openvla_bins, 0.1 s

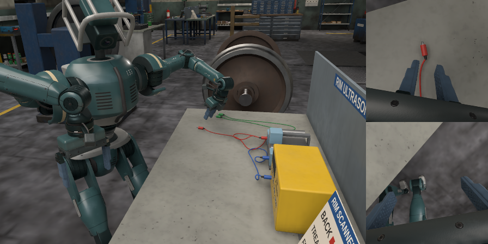R -257 138 815, 2 93 38, -71 28 -65, 110. L 128 -30 1519, -32 69 65, 71 -28 65, 27. Base. Camera 633, -2 -93 -38

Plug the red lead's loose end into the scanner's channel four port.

128 128 128 128 128 128 255 123 128 132 128 115 123 63 128 128 128
